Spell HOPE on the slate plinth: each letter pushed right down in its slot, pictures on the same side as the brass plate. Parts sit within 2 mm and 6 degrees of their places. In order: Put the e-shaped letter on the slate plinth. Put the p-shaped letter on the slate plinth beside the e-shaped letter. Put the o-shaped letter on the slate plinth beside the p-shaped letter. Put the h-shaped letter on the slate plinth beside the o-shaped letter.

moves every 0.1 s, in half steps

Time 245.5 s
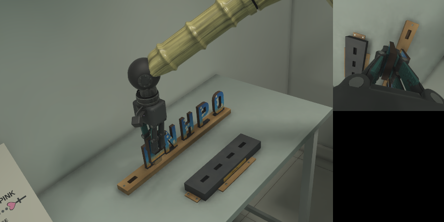C533 R468676480499600500426499567011e575564493

R608502543e566434530
R608500543e568438528
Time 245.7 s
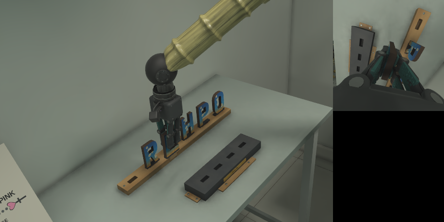C533 R479676485499600500426500567011e582556496

R608500543e566444527
R606498545e568448528
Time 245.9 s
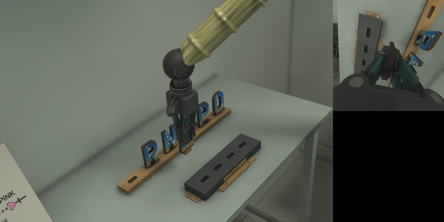C533 R491676489499600500426500567011e590550499

R605500543e566452530
R605502543e566456527
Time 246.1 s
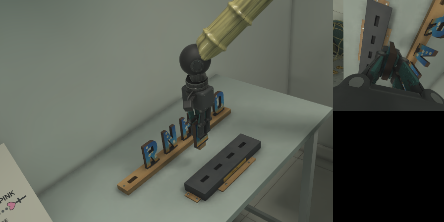C533 R502676494499600500426500567011e597545502

R607504542e566458527
R605506540e565464525
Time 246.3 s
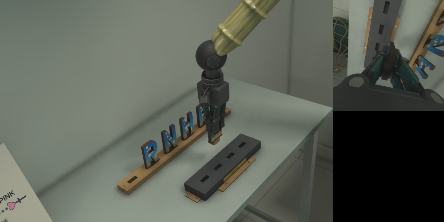C533 R514677499499600500426500567011e605540505

R600508537e560468522
R580510530e544478517
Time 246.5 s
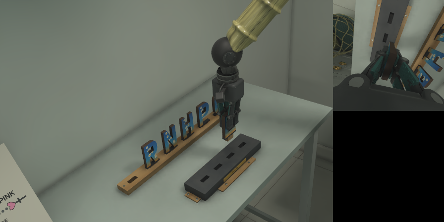C533 R525678503499600500426500567011e612536508

R557510519e529486512
R529506509
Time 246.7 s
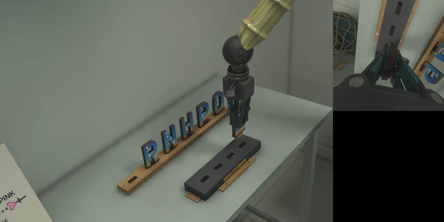C533 R531679506500600500426500567011e615535510

hold
hold
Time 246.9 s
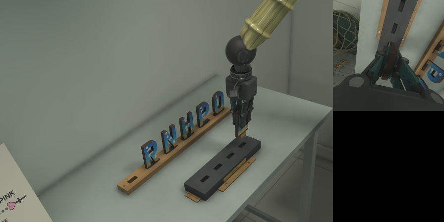C533 R533679506500600500426500567011e616534510

R499500501
R500500500
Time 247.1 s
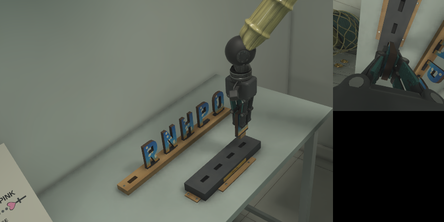C533 R533679506500600500426500567011e616534510

hold
R499508499
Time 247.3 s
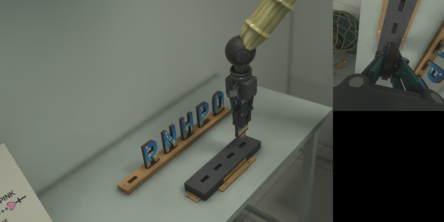C533 R533679506500600500426500567011e616534510

R500522500
R500532500
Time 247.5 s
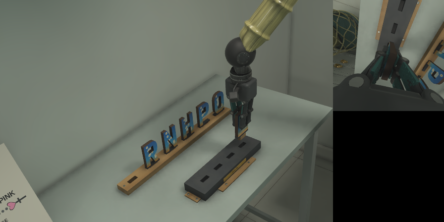C533 R533681506500600500426500567011e614535509

R500534500
R500528500
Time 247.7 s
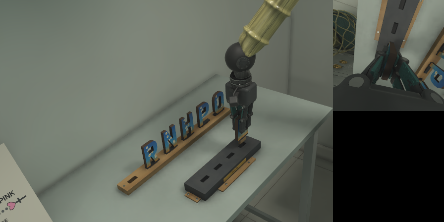C533 R532685506500600500426500567011e611537509

R501522499
R501518499
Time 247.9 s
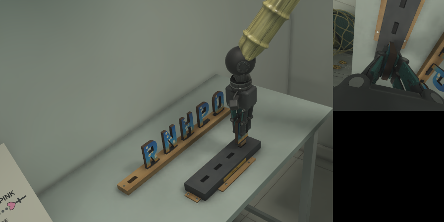C533 R533688506500600500426500567011e609538509

R500518500
R500520500e486510505
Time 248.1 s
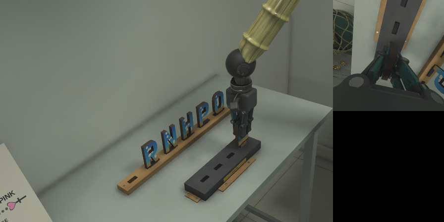C533 R533690506500600500426500567011e608538509

R500520500e486510505
R500514500e490506501
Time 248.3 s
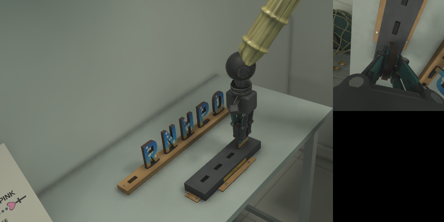C533 R533692506500600500426500567011e607539509

Re494504500
hold
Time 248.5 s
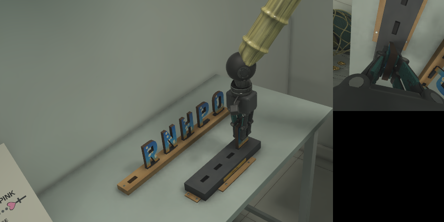C533 R533692506500600500426500567011e607539509

hold
R500508500500500500529
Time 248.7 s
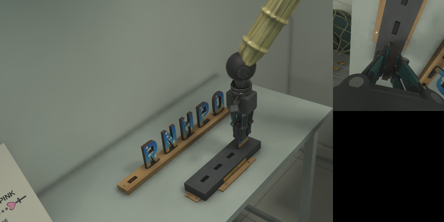C533 R533692506500600500426500567011e607539509

hold
hold
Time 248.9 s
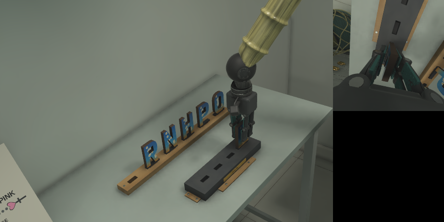C533 R533693506500600500426500567033e606540509

hold
hold
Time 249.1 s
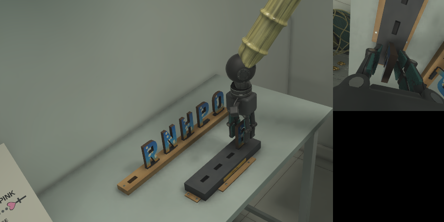C533 R533693506500600500426500567041e606540509

hold
R499488499
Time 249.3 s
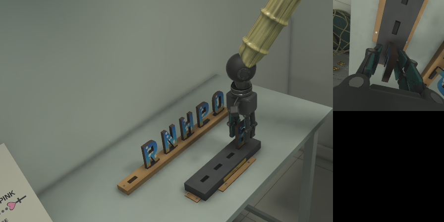C533 R533693506500600500426500567040e606540509

R500470500
R501448499
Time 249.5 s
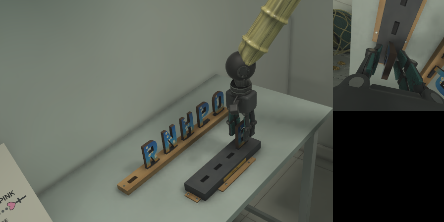C533 R532690506500600500426500567041e608538509

R500428500e548476506
R491428514e543480515
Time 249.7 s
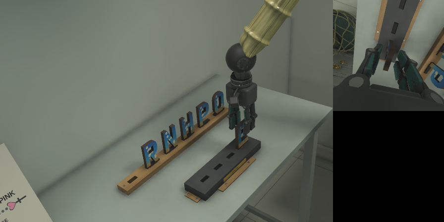C533 R532682506500600500426500567041e613536509

R475444535e523492523
R457466557e495508534
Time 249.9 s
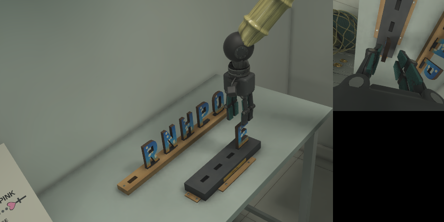C533 R530676509500600500426500567041e616534512

R445486573e475522544
R438500584e463530549
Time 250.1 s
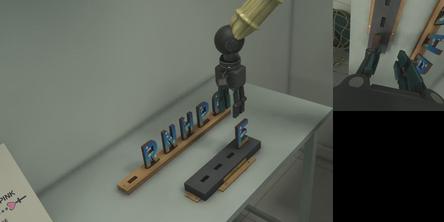C533 R524674517500600500426500567041e614536516

R437502585e460534549
R437504585e459536547
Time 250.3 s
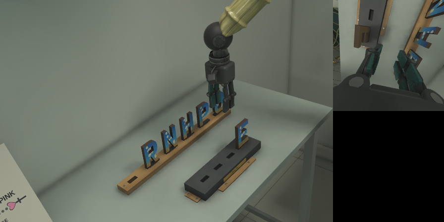C533 R517674526500600499426501567041e610540522

R437506585e458538546
R442516576e458540540
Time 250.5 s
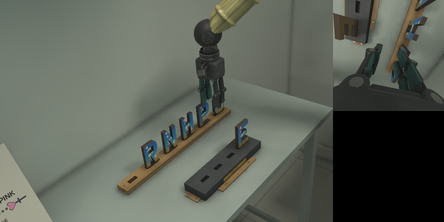C533 R510675535501600499426501567040e605544527

R455534561e457540533
R471552539e459538523
